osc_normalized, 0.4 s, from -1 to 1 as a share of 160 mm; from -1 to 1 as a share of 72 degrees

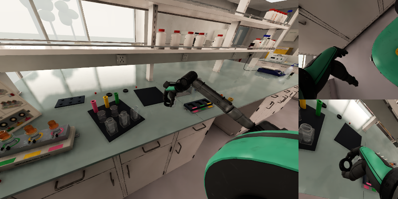R 492 -443 991, -1 -1 -100, 98 -20 -1, 45, tips 15 16 124, 24 76 125, 7 76 125, -10 42 57, -22 42 52. L 131 312 419, -13 16 -98, -99 7 14, 96, tips 15 12 123, 21 -106 124, 4 -106 125, -13 -107 122, -28 -104 102. Base. Head -32 28. Camera 122 -48 1343, 70 -47 -54, -53 -85 5

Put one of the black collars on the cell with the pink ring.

[0.369, 0.225, 0.165, 0.002, -0.002, 0.128, 0.38, 0.000, 0.000, 0.000, 0.000, 0.000, 0.000, 0.000, 0.000, 0.000, 0.002, 0.011, -0.005, 0.000, 0.000, 0.000, 0.000, 0.000, 0.000, 0.000, 0.000, 0.000, -1.00, 0.000, 0.000, 0.000, 0.000, 0.000, 0.000, 0.000, 0.000, 0.000, 0.000, 0.000, 0.000, 0.000, 0.000, 0.000, 0.000, 0.000, 0.000, 0.000, 0.000]
